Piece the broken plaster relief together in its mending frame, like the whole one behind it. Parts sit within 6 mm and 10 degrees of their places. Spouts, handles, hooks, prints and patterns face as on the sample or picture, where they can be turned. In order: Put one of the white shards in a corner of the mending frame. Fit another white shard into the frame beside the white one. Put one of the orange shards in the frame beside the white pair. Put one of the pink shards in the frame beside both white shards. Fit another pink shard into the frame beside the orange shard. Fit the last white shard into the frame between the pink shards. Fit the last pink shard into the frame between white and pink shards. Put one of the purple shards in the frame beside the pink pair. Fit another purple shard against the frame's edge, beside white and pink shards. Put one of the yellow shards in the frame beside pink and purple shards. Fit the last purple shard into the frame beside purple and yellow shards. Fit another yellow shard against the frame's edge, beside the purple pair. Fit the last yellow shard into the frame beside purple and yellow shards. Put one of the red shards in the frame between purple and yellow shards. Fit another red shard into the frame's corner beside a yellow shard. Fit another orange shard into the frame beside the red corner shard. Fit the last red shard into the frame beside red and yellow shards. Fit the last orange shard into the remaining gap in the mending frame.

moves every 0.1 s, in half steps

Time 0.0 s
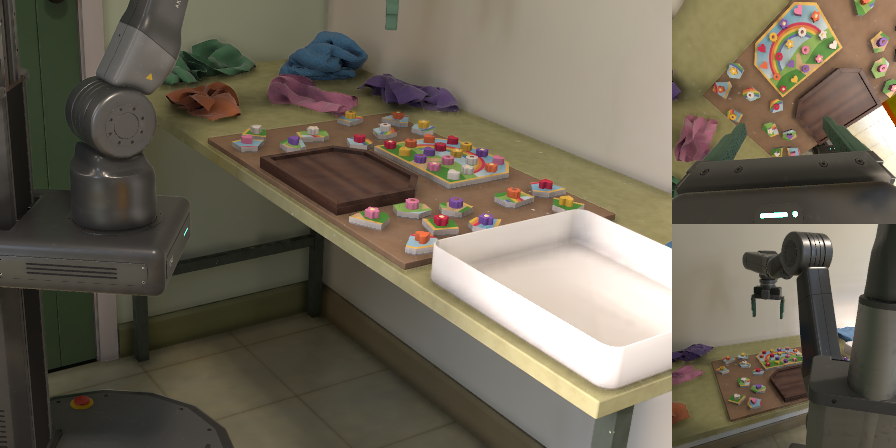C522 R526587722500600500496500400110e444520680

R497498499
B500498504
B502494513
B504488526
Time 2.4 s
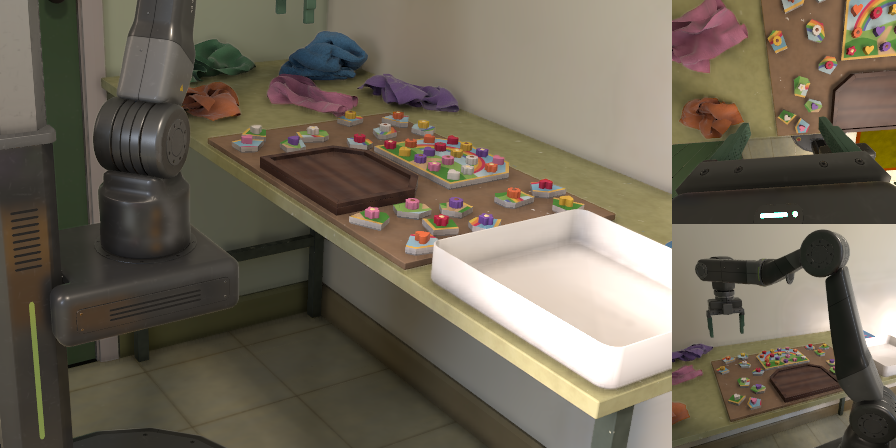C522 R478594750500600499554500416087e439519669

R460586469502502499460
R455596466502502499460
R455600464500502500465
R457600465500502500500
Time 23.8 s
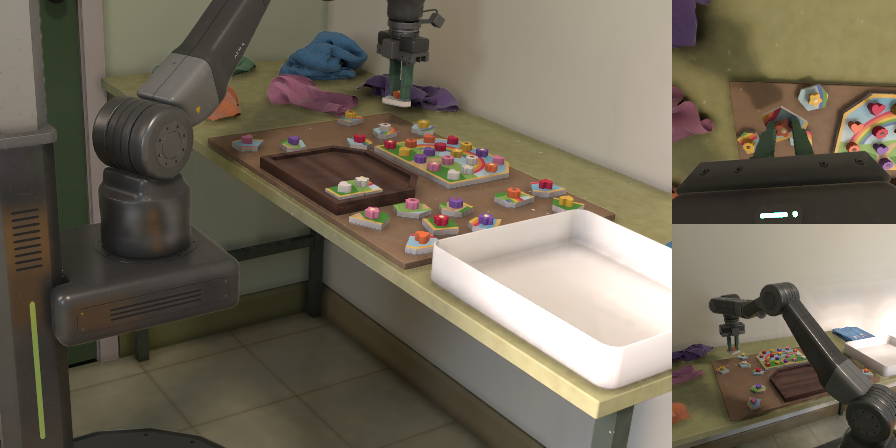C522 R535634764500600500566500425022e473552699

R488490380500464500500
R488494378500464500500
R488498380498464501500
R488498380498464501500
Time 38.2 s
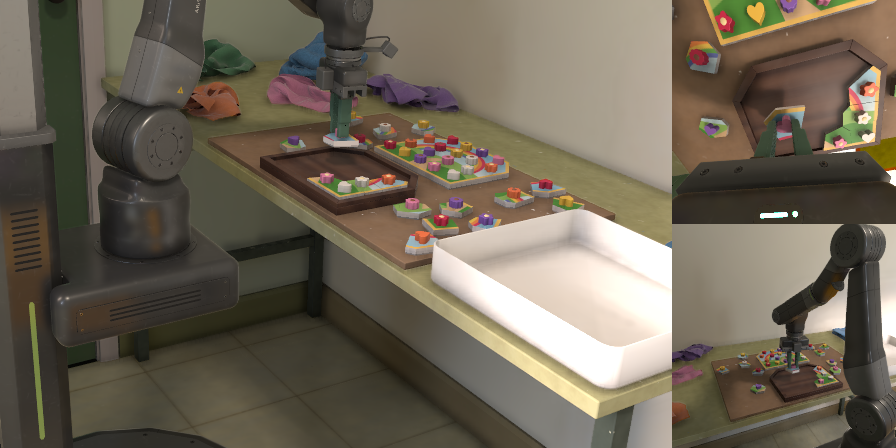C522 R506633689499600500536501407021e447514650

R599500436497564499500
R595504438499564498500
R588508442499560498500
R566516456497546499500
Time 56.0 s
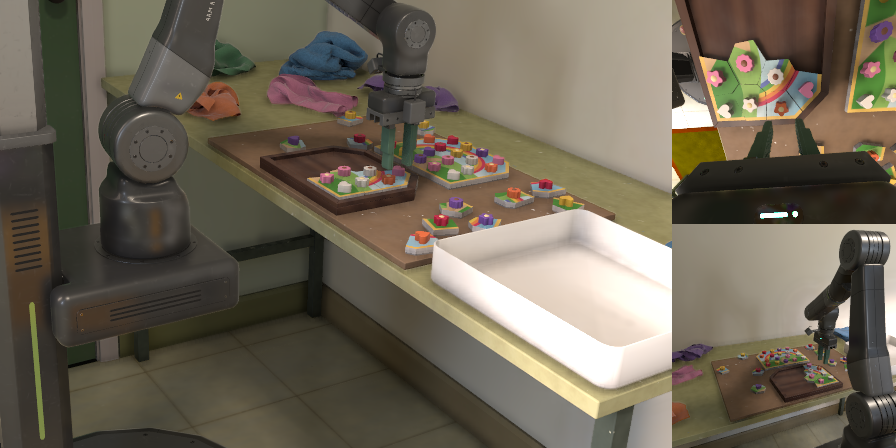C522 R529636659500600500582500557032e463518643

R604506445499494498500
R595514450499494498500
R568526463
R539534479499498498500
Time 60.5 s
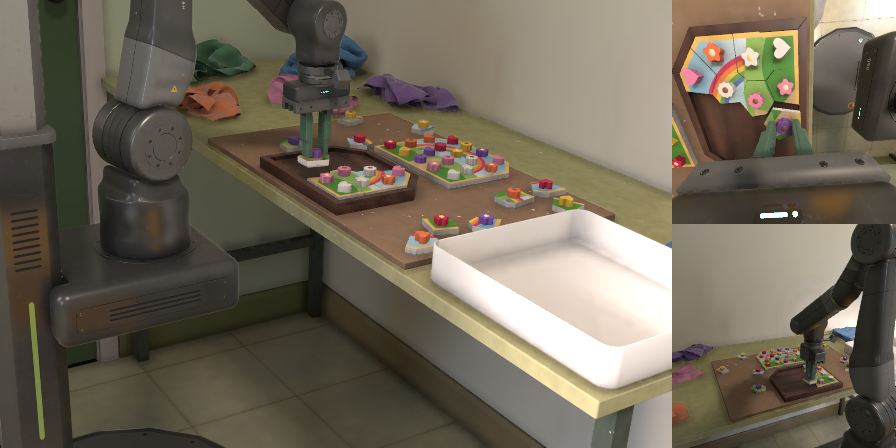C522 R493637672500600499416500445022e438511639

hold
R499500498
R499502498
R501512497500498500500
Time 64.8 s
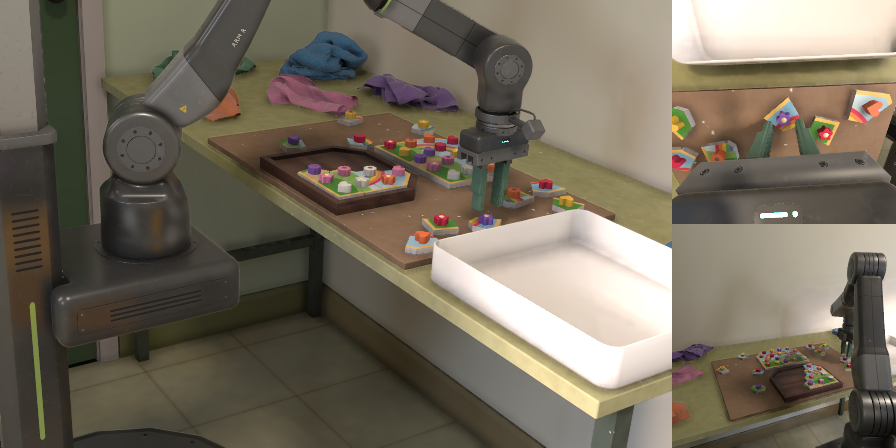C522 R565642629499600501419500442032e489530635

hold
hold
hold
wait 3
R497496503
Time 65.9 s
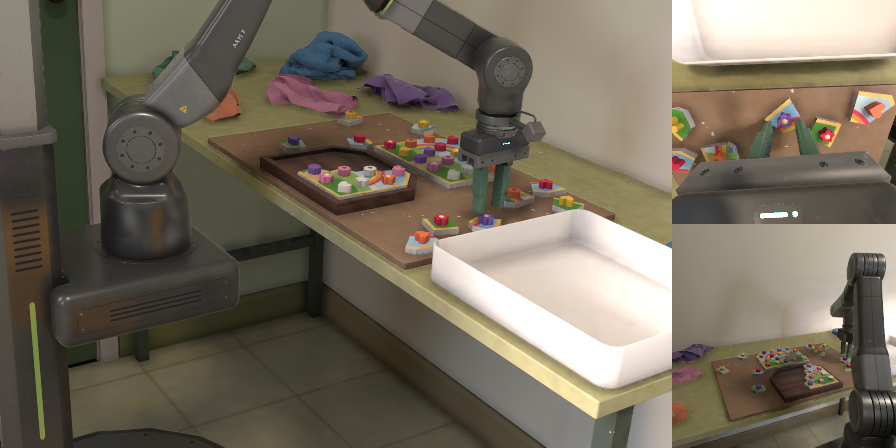C522 R565643629500600500419500441032e489530635

R496522499497500499500
R498522501
R498516501500500500480
R498510501
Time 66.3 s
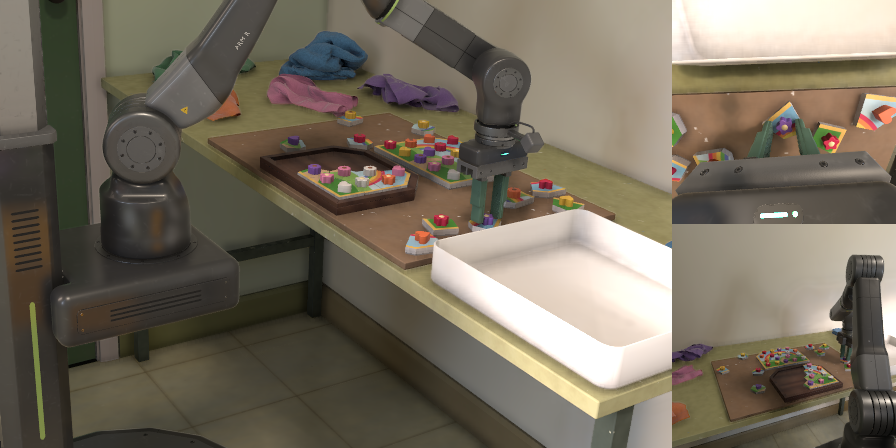C522 R565647629500600500419500441032e491532636

R498506501
hold
hold
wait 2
R496476501499498498500
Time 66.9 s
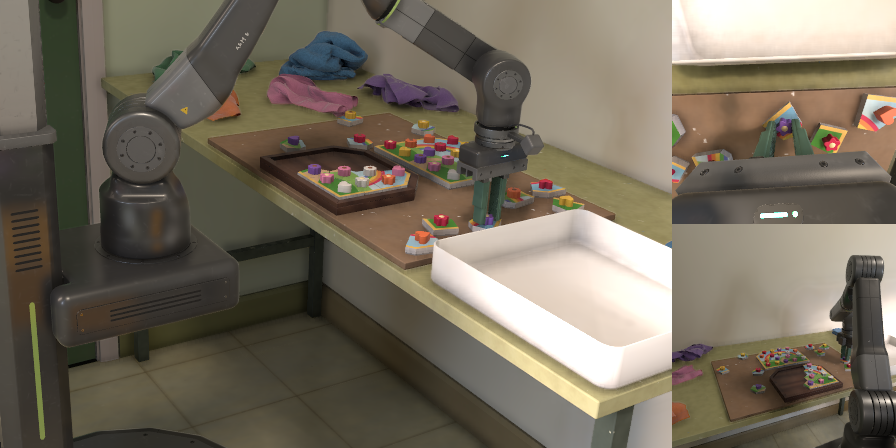C522 R565647629500600500419500441022e492532636

R493452504500494500500
R485436518500486500500
R473438534500476500500
R454454559500468500500
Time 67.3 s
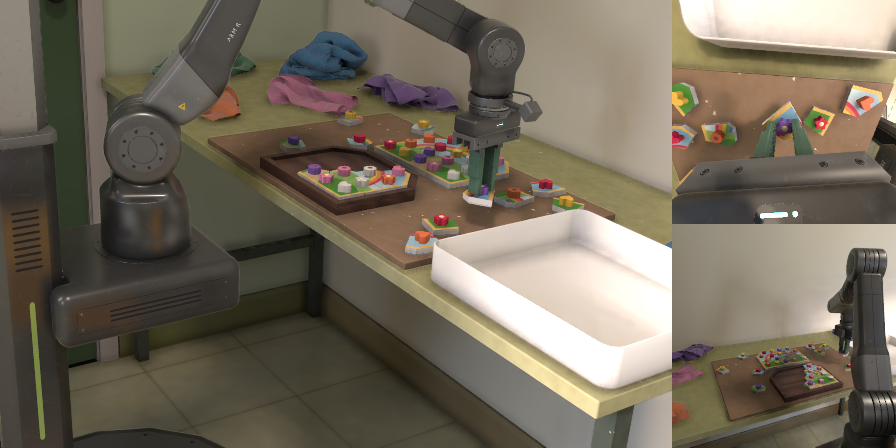C522 R561635634500600500428500431022e484527637

R441474578500464500500
R434488589500462500500
R433496591500462500500
R431498594501462502500
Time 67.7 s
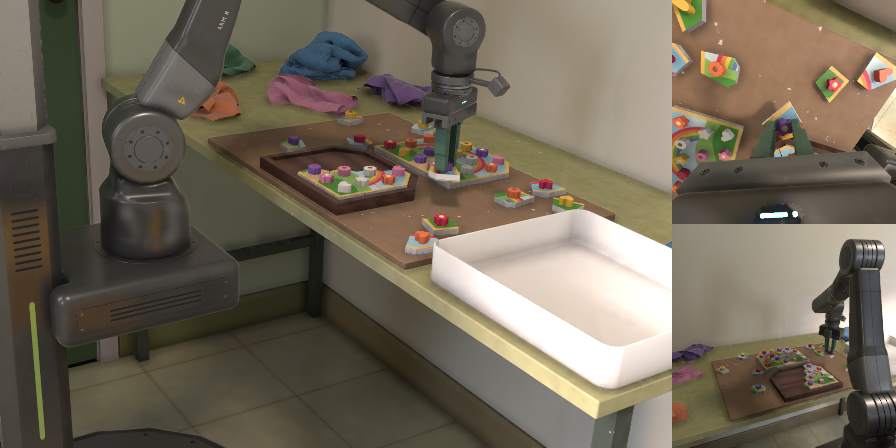C522 R547633653501600499450500414022e473522643

R431498594501462502500
R433498591502462499500
R432500589502462499500
R435502586501462502500
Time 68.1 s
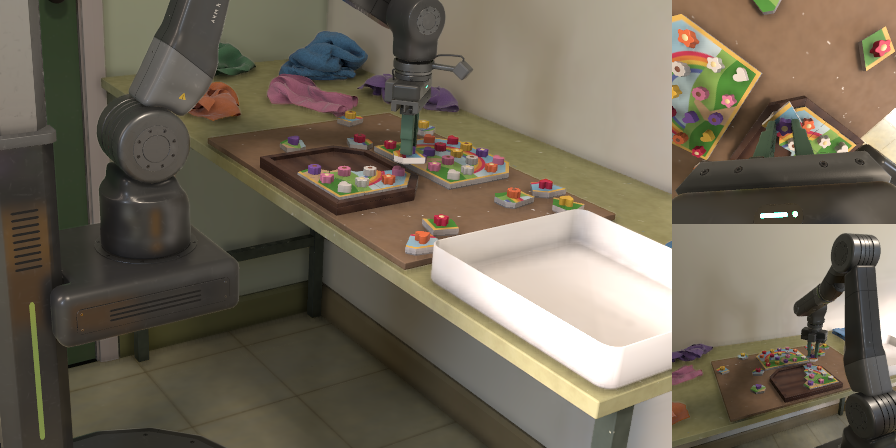C522 R532633673501600499477500403022e463519649

R442506580501466502500
R456516558500474500500
R472522536502482499500
R487516517
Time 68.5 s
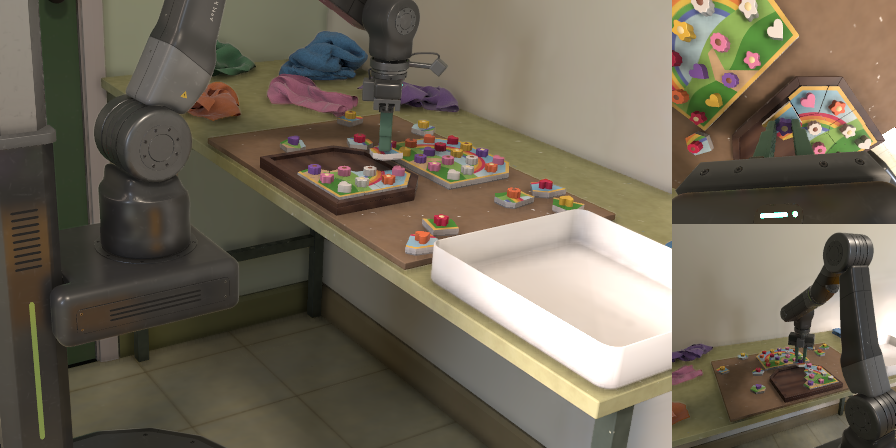C522 R524637684500600500494500400022e460519654

hold
R498498501500500500500
hold
R499500498
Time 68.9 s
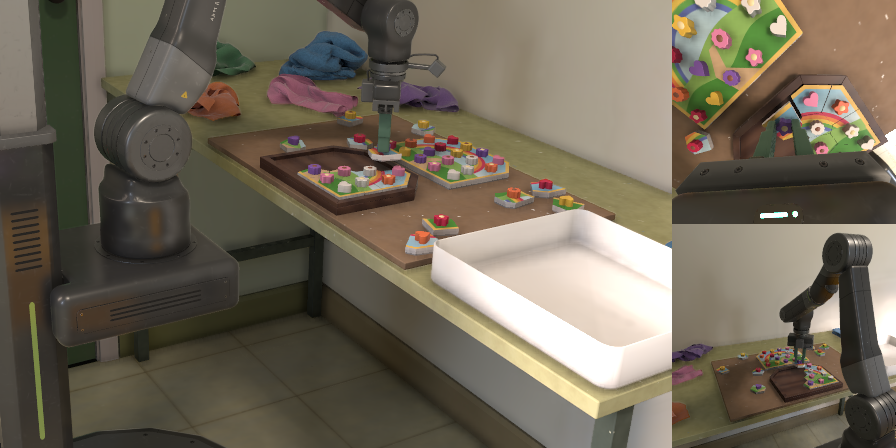C522 R524637685500600500494500400022e460519654

R499510496
R499520498
R499522498
R499520498
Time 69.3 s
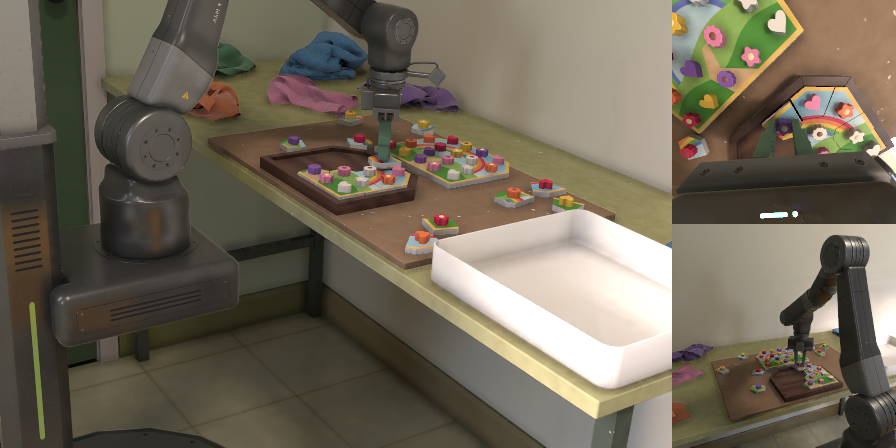C522 R524641685500600500494500400022e462520656

R499516498
R502512499
R502506499
R499504498500498500510
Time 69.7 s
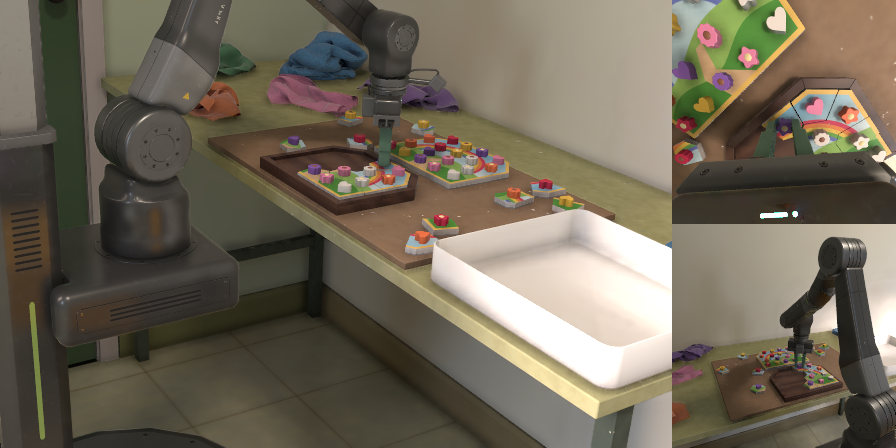C522 R525644685500600500494500400022e464521657

hold
R497500499500500500500
hold
hold
R500500500
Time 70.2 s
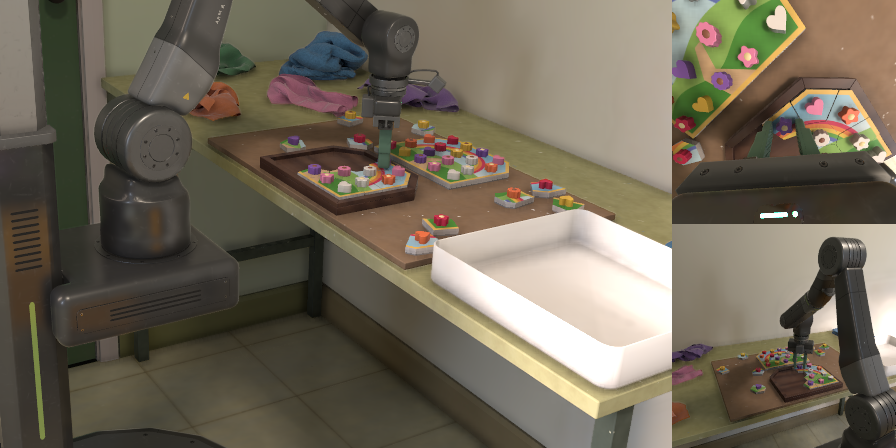C522 R525644685500600500495500400032e464521657

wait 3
R497498499
hold
R499498496
hold
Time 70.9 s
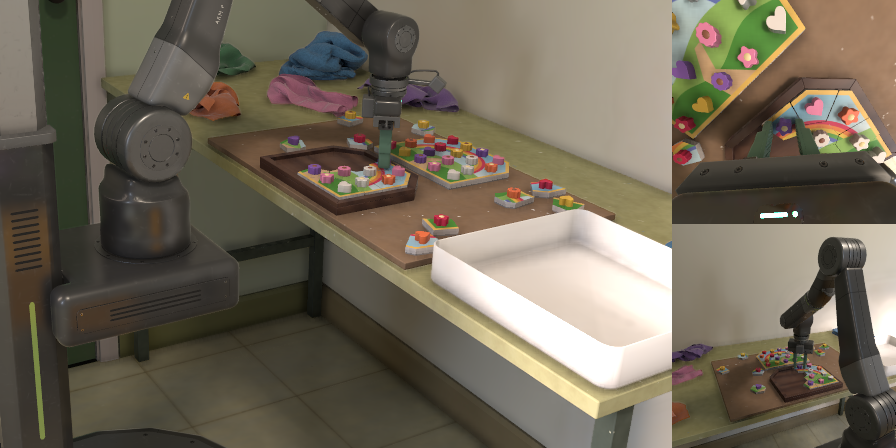C522 R525644684500600500495500400032e464521657

hold
hold
R499478503
R502458512
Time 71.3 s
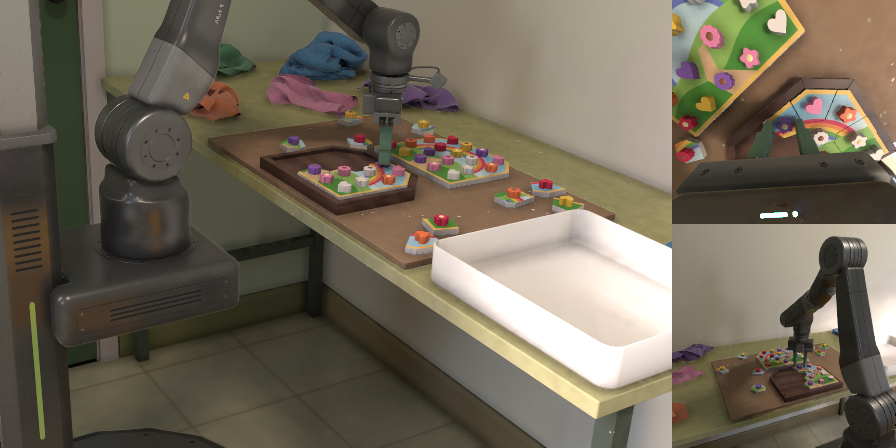C522 R525641685500600500495500400032e463521656

R510458539500502500500
R520472569
R529488596500502500500
R534494611500504500500
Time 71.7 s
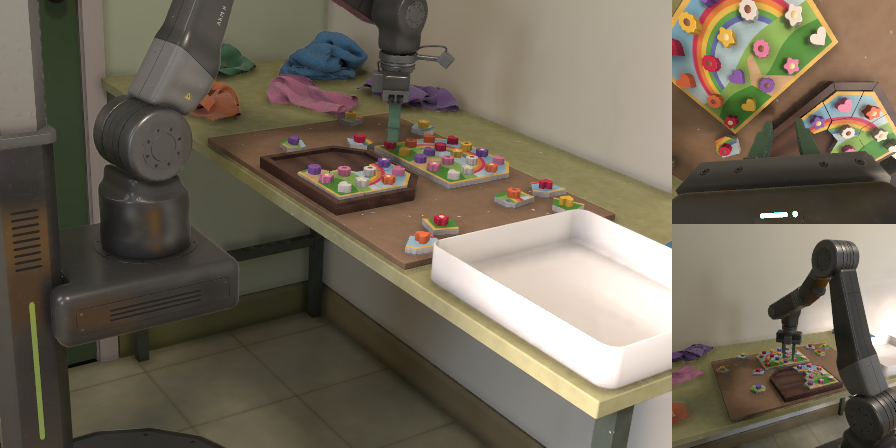C522 R530636701500600499493499400032e464523661

R537498616
R537498616502504499500
R536500617502504499500
R536498617
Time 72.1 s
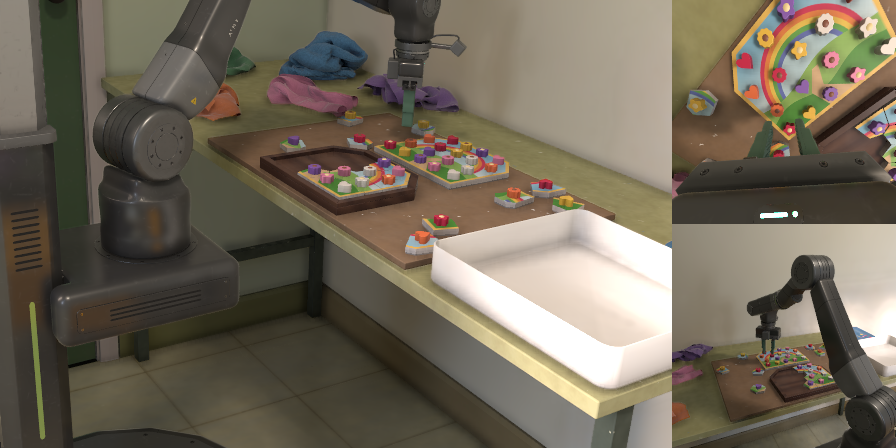C522 R537636724500600499491499400032e471533676

R536500617502502499500
R537500614502504499500
R534506611502504499500
R533514601502504499500
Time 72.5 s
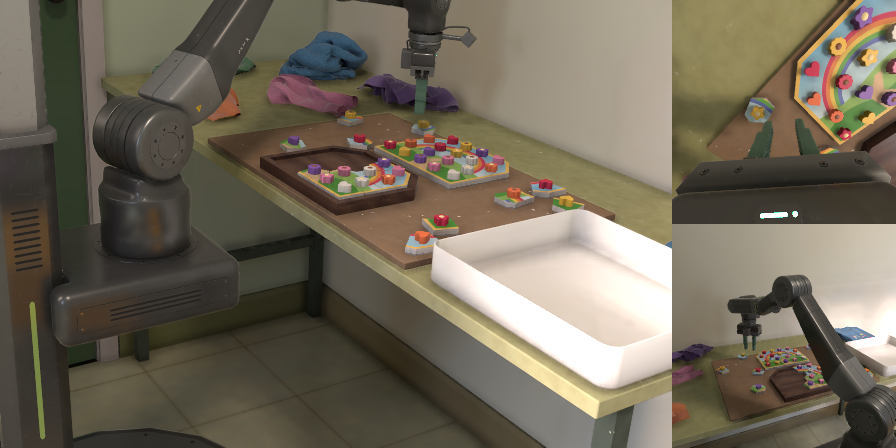C522 R545637749500600499488499401032e478549692

R523526572
R513532540
R505520515
R501506504
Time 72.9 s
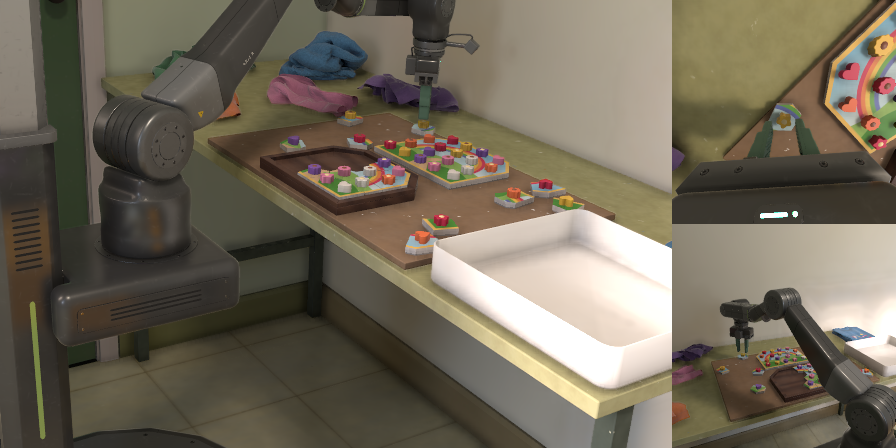C522 R548643760500600500487500401032e482560700

hold
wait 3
R501496496
hold
hold
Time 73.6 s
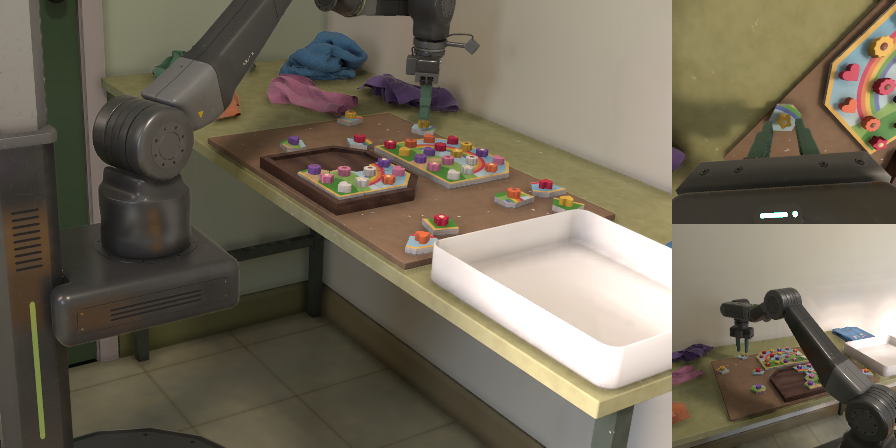C522 R549642760500600500487500401032e482560700

hold
R499510498
R499522498
R499524498
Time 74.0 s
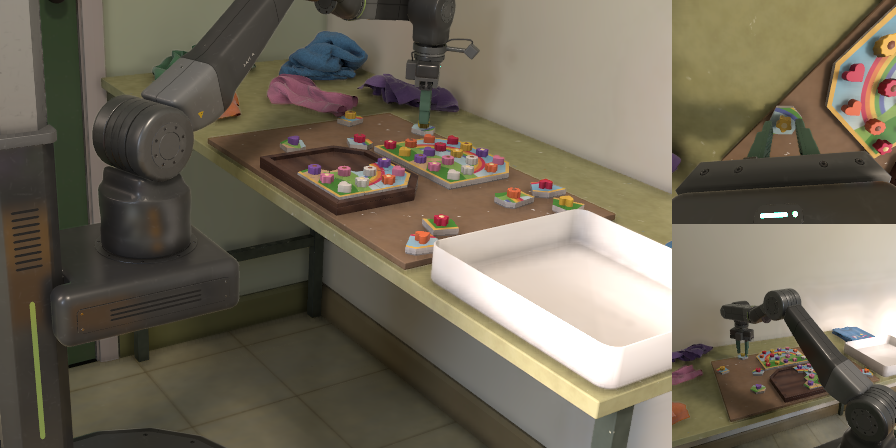C522 R549645760500600500487500401032e482561700

R499516498500500500480
R499508498
R499504498
R499502498
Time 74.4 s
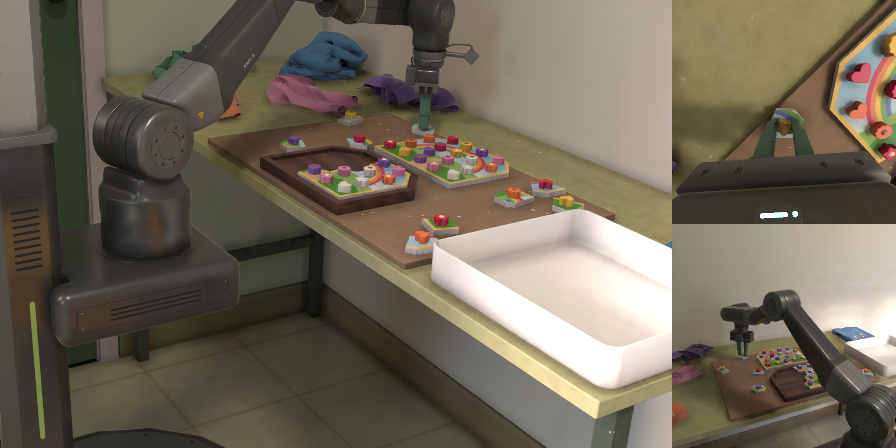C522 R549648760500600500487500401022e483562700

hold
hold
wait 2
R497474497500498500500
R496448493500492500500
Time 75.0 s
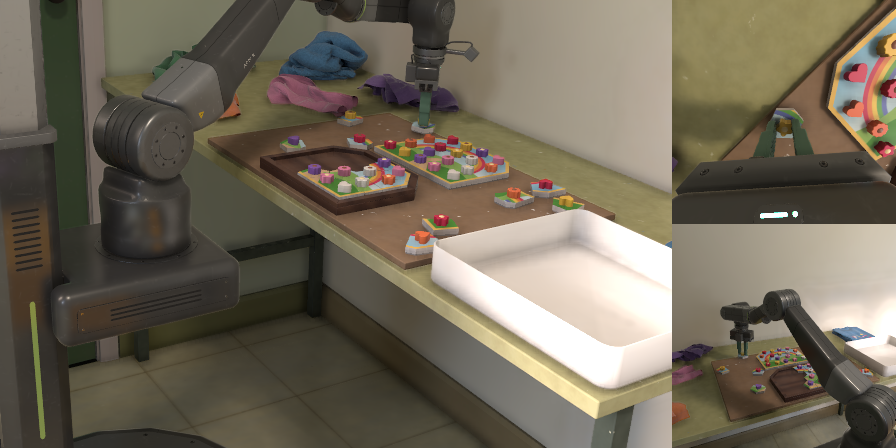C522 R548644760500600500489500401022e482562700

R488432476500480500500
R479438454500470500500
R466456427500460500500
R455474405500454500500
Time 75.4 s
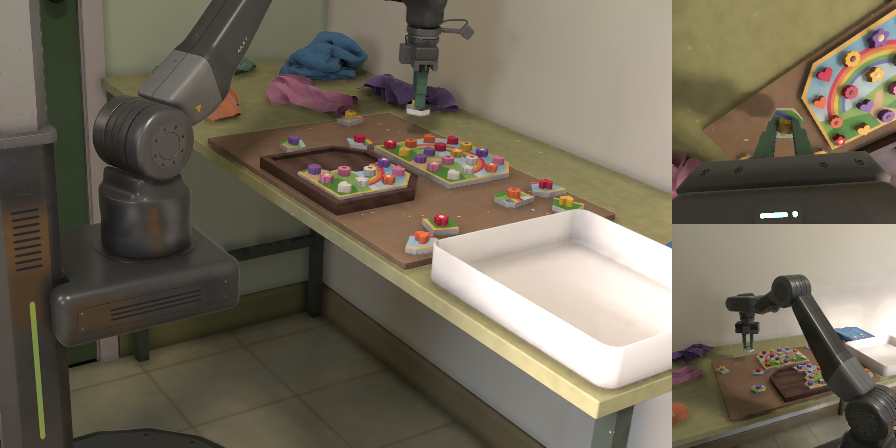C522 R543634748500600500514500401022e477548692

R450488392500452500500
R448496391500452500500
R448500391498452501500
R448498391498450501500
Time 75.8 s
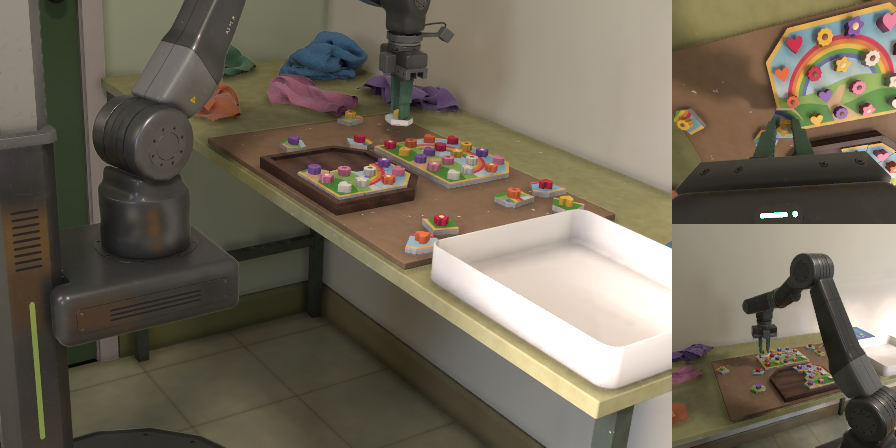C522 R533633728501600500544500410022e468532677

R448498391498450501500
R448498391500450500500
R448498391500450500500
R448498391498452501500
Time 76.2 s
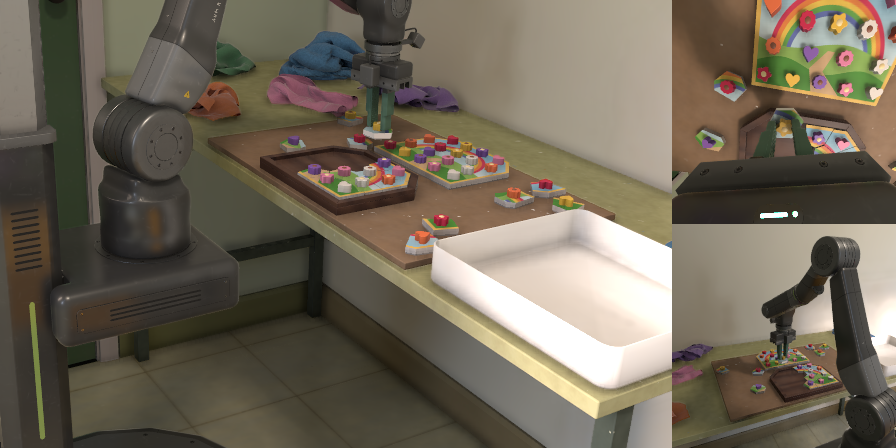C522 R521633702501600501577500436022e459521662

R449502395498452501500
R452506404498456501500
R464516428498466501500
R477522455500476500500
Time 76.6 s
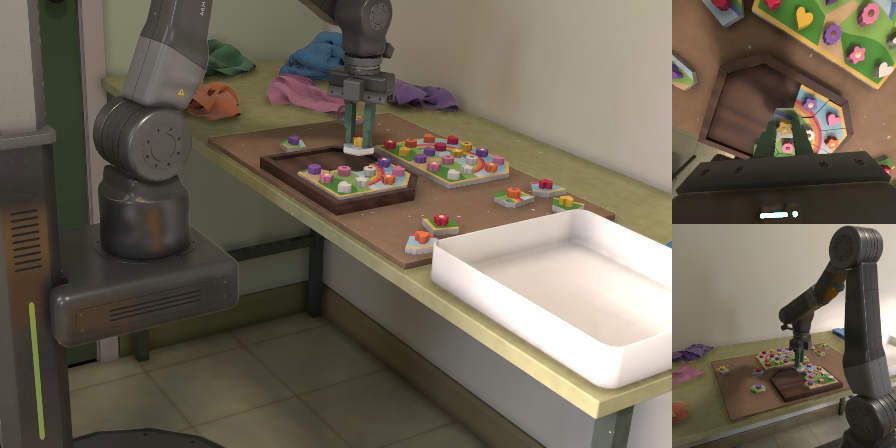C522 R513635685500600500591500459022e452516651

R491516478500488500500
hold
hold
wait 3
R498500501
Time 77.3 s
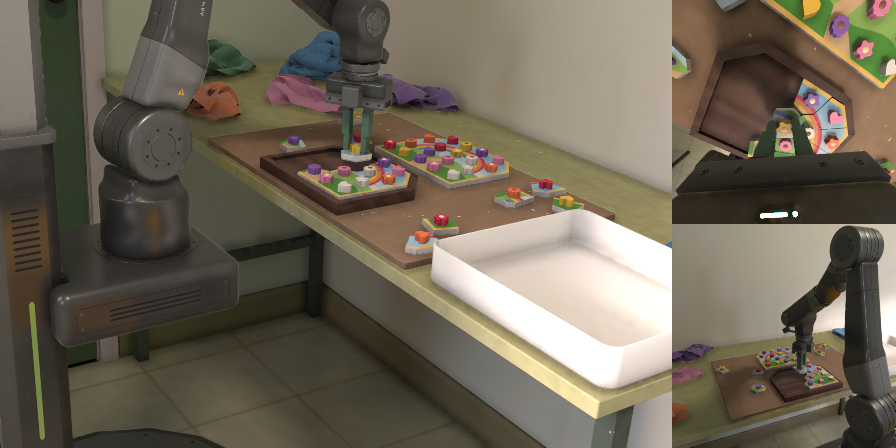C522 R512637682500600500593500464022e452515650

hold
R500500500
hold
hold
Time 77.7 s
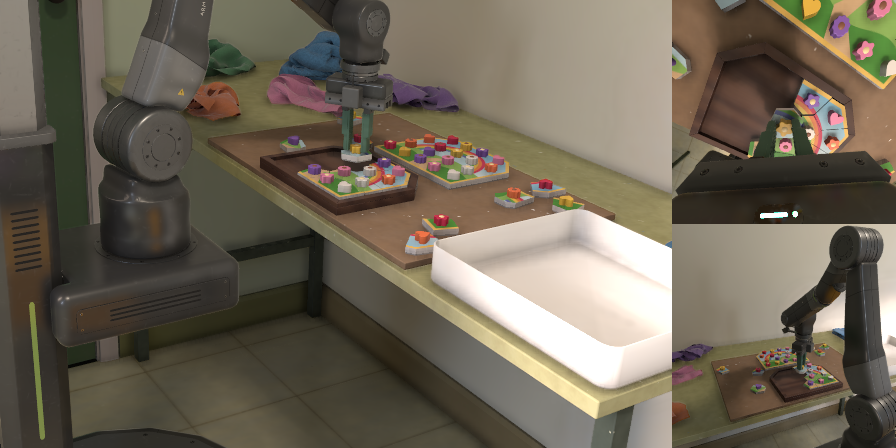C522 R512637682500600500593500464022e452515650

R497510499
R497522499500498500500
R500524500
R501520497
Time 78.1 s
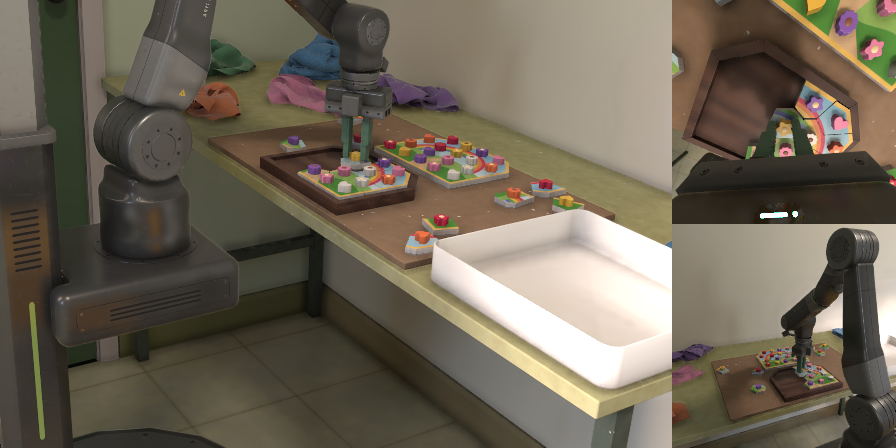C522 R512642682500600500594500465022e454516652

R501514496
R501510496
R499508498
R499506498500500500510
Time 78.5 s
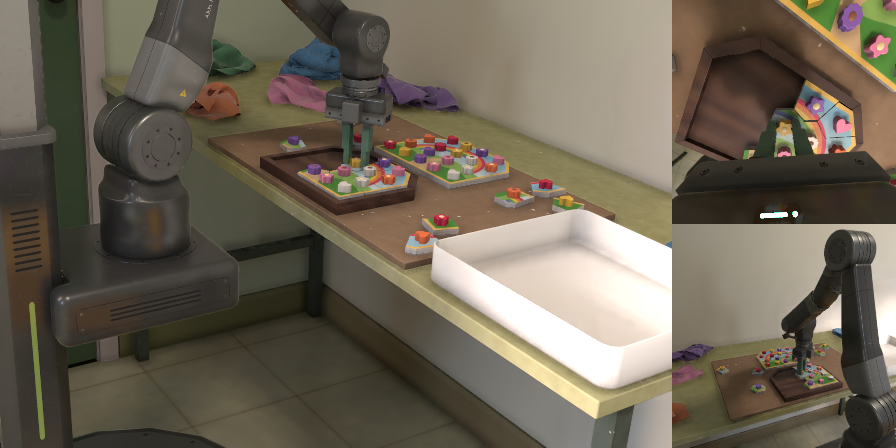C522 R512644682500600500594500465022e456517653

hold
hold
hold
hold
hold
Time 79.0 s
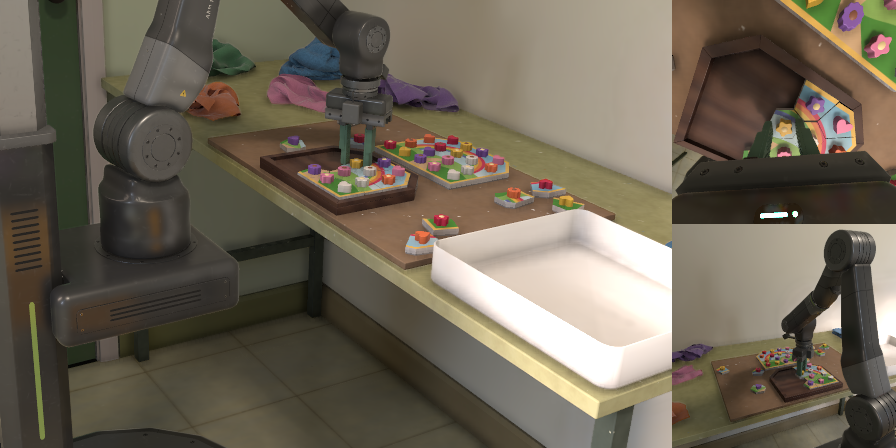C522 R512644682500600500594500465032e456517653

R496478501500502500500
R492460509500504500500
R474460531500512500500
R457472556500522500500
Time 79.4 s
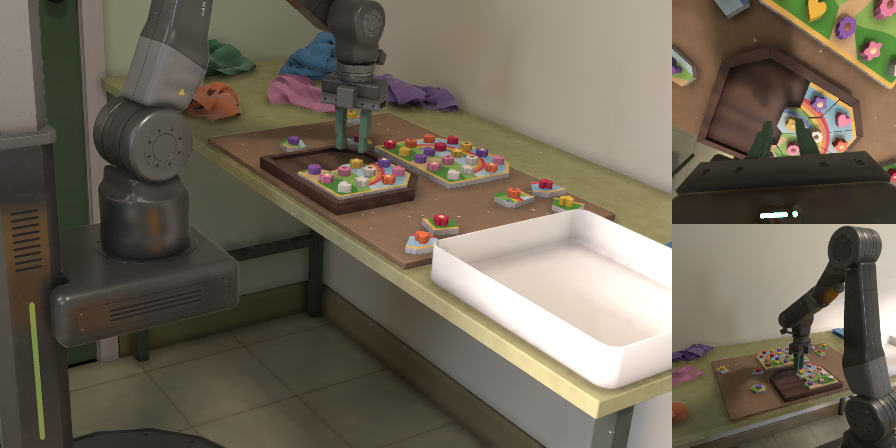C522 R510638685500600500592500461032e452516651

R440486576500528500500
R432494589500532500500
R430498594500536500500
R430500594503536501500
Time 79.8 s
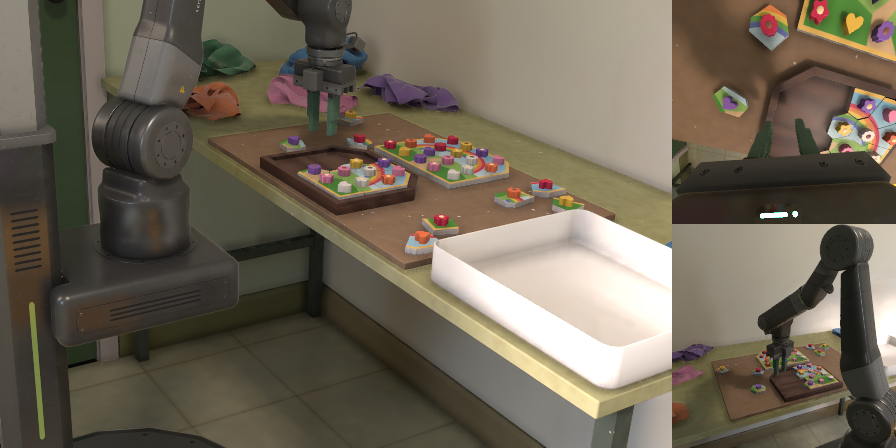C522 R494636705501600499578499437032e445516656

R431506592503534501500
R437516584501532502500
R454528559500524500500
R475534533502516499500
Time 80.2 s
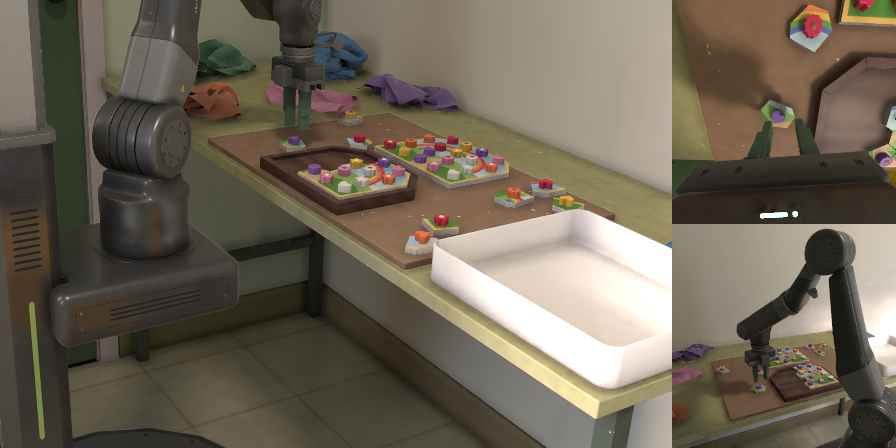C522 R482641721501600499564499423032e442518666

R490524514503508501500
hold
hold
hold
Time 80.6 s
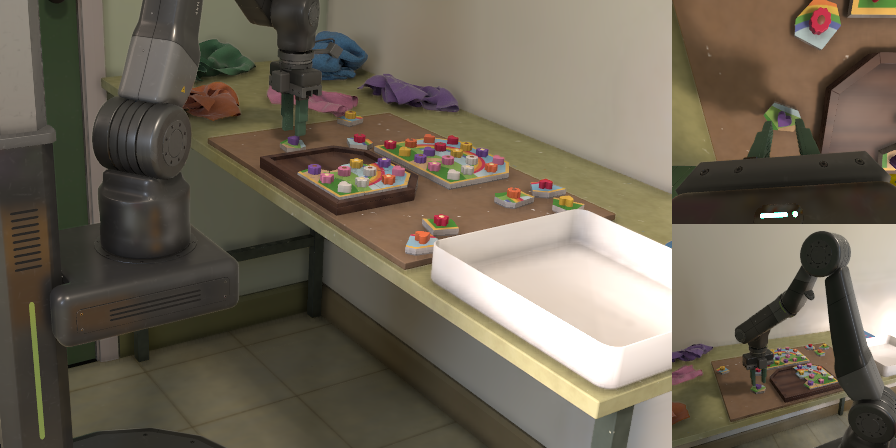C522 R482643722500600500562500421032e443519668

hold
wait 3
R501510496
R501522496
R499522496
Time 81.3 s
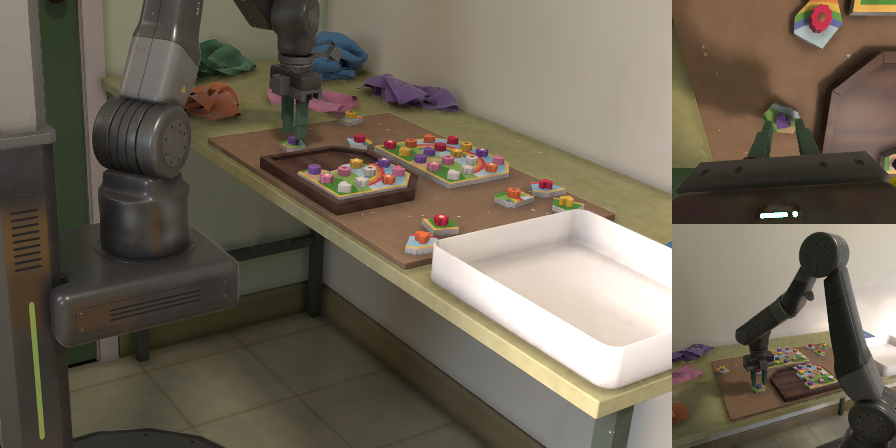C522 R482645722500600500562500421032e444520670

R499516498500502500480
R499510498
R499506498
hold
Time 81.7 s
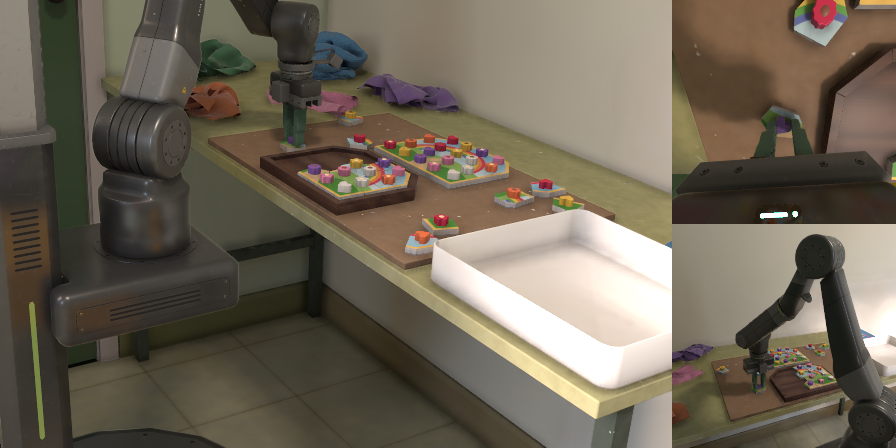C522 R482648722500600500561500421021e444521671

R499502498
hold
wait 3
R499478496500498500500
R502454493500494500500
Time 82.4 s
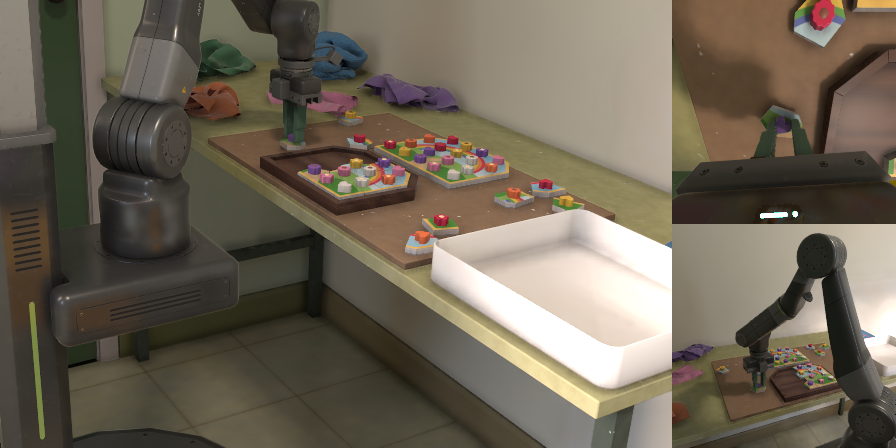C522 R482645721500600500562500422021e444520670

R508438479500484500500
R514440460500472500500
R525454433500464500500
R534474411500460500500
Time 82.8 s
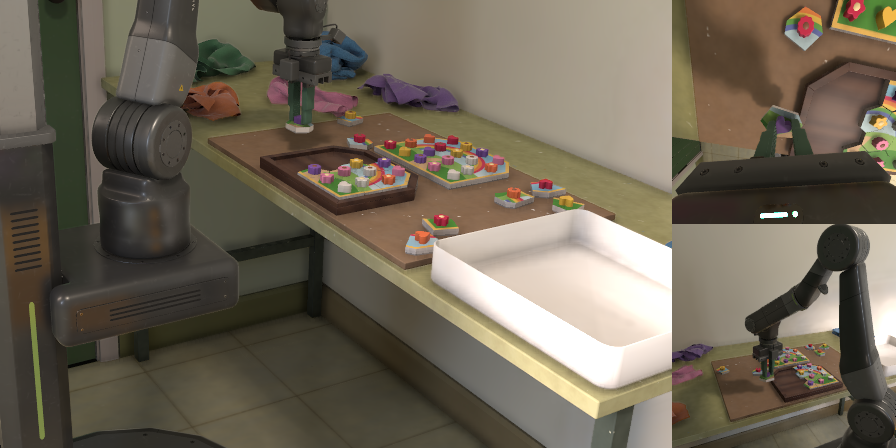C522 R486634711500600500578500437021e441516658

R541488399500458500500
R542496396499458498500
R541504400499458498500
R538508408497462499500
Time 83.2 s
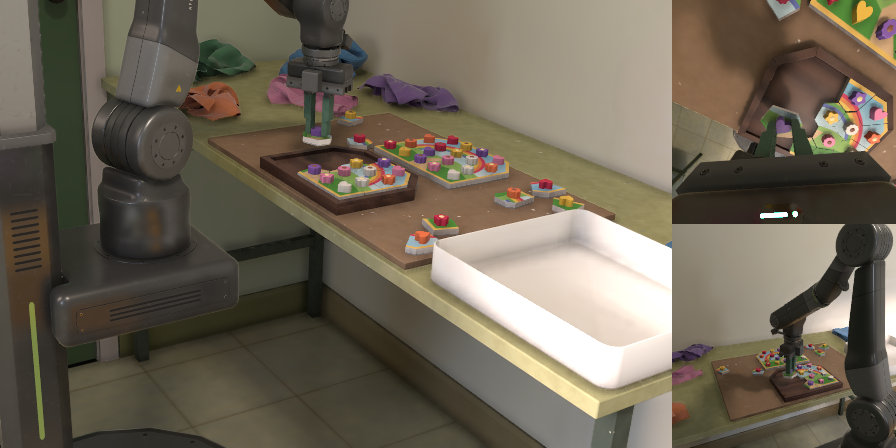C522 R495634690500600501593501464021e441513647

R528516430497470499500
R517522457499480498500
R508516479500490500500
hold
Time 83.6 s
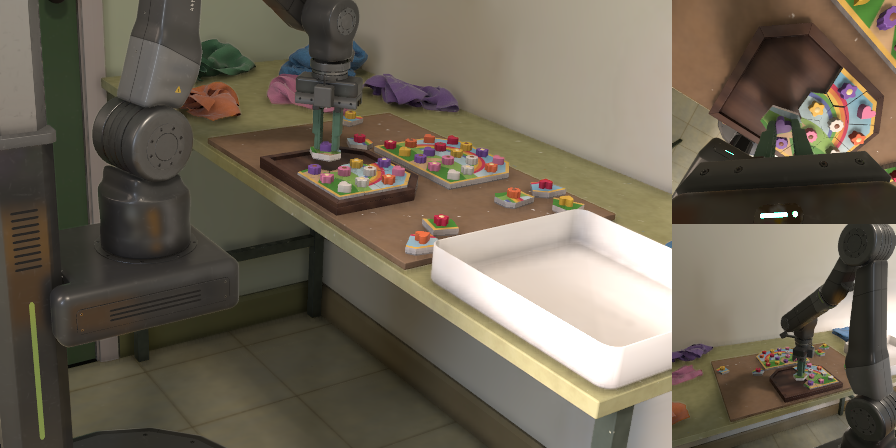C522 R498637681500600501597500476021e444513646

hold
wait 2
R500500500
R499500503
hold
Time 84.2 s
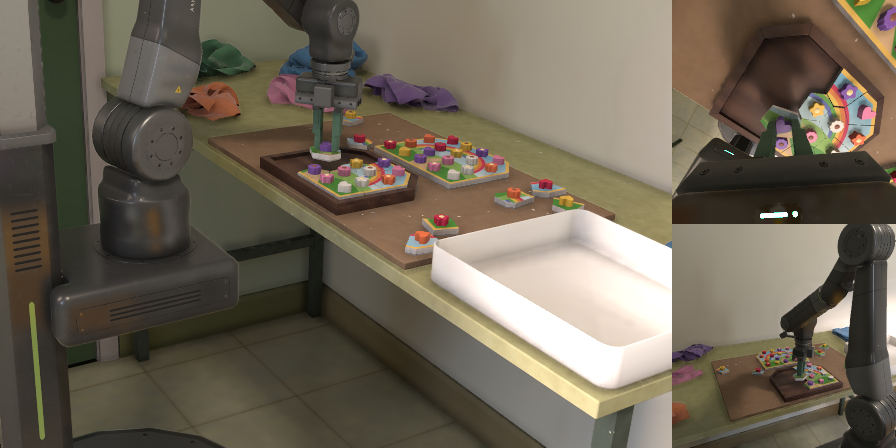C522 R498637682500600500597500476021e444513646

R500500500
hold
hold
R497510499
R497522499
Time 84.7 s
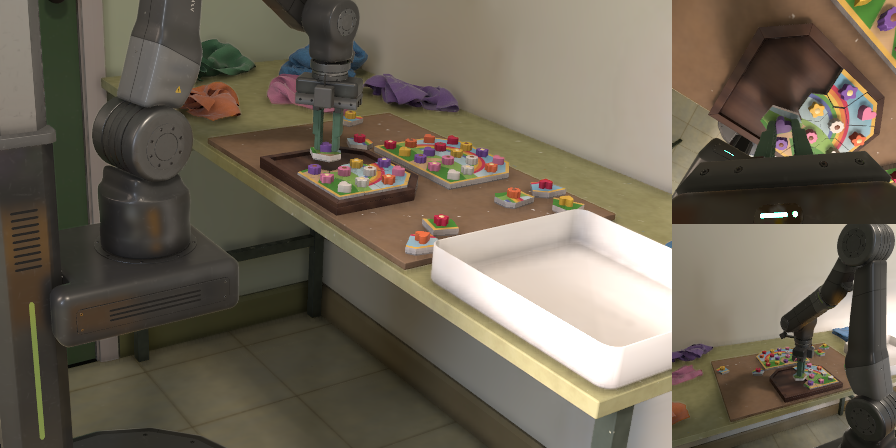C522 R498638682500600500597500476021e444513646

R499524498
R501520497
R501516497
R501512496
